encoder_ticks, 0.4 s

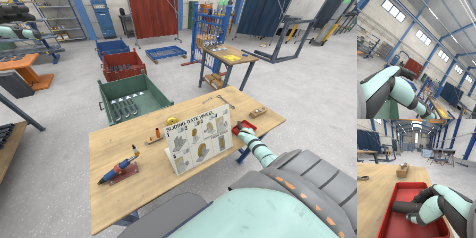R joints -5 40 11 61 0 -46 141, 317 -715 25, 60 -22 -77, -35 -94 0, 19, tips 14 22 105, 20 54 106, 5 53 106. L joints 58 50 -13 125 66 -62 130, 441 69 678, 20 -98 -5, -96 -19 -23, 81, tips 13 10 103, 18 -89 104, 3 -89 105. Torso joints 438. Base. Head -29 46. Camera 64 -40 712, 61 -33 -72, -48 -88 0
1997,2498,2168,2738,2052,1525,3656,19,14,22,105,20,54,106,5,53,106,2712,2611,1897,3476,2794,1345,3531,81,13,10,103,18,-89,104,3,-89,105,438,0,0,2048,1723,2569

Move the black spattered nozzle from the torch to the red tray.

1997,2499,2168,2738,2053,1525,3655,21,13,21,105,20,56,106,5,54,106,2712,2611,1897,3476,2794,1345,3531,81,13,10,103,18,-89,104,3,-89,105,438,0,0,2048,1722,2568
